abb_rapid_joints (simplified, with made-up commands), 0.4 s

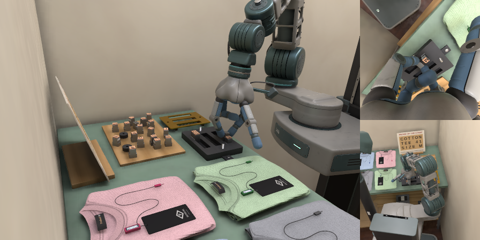R joints 76 -116 10 120 5 44 22, 383 52 44, 12 3 -99, 96 26 13, 13, tips 0 -16 157, 126 0 136, 0 16 158, 23 0 98. Torso joints 543. Base. Camera 650 702 353, -18 -91 -37, -98 19 2
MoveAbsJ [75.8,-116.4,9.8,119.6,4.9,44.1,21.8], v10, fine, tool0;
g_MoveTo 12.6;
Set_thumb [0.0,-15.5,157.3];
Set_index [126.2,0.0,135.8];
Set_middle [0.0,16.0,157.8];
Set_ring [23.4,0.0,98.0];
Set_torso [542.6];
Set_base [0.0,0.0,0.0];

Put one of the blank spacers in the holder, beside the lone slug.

MoveAbsJ [73.6,-110.4,13.5,114.7,-0.8,50.5,21.9], v60, fine, tool0;
g_MoveTo 0.0;
Set_thumb [0.0,-13.4,156.7];
Set_index [126.3,0.0,135.7];
Set_middle [0.0,11.4,155.9];
Set_ring [23.3,0.0,97.9];
